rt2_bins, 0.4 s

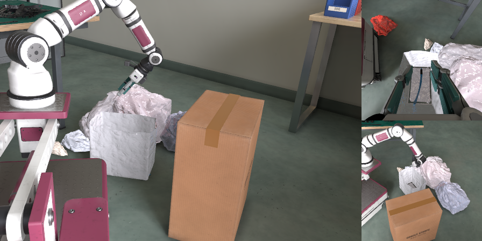R 698 -353 432, 20 60 -78, 95 -31 0, 42. Camera -945 -250 1021, 89 -22 -41, -21 -97 8

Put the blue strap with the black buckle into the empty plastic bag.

1 128 128 128 128 128 128 165
